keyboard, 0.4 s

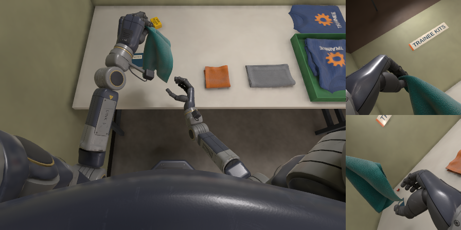R 0 654 396, -82 1 57, 57 -7 82, 49, tips 15 15 124, 21 79 125, 4 79 125, -13 80 122, -27 82 109. L -85 427 488, 29 53 80, -18 85 -50, 0, tips 14 -41 125, 24 -53 127, 5 -53 126, -13 -47 121, -28 -49 110. Base. Head 0 69. Camera 855, 0 93 36, 100 0 0

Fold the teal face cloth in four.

R> a21 f1 w15 i1 j2 x7 thumb 0 3 0 index 0 -3 0 middle 0 -3 0 ring 0 -2 0 little 0 -2 0
